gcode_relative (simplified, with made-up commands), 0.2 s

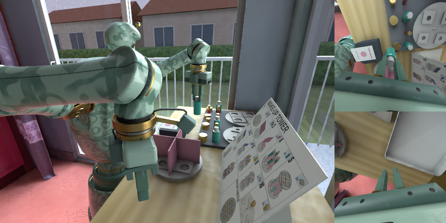R 532 -399 212, 0 0 -100, 68 -73 0, 17. L 454 151 222, 0 0 -100, 98 -21 0, 20. Base. Camera 702 -601 469, -44 82 -37, 88 47 -4

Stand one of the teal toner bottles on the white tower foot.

T2 G91 G1 X-9.1 Y-48.5 Z2.3 A0.2 B-0.1 C-5.8 S17.4
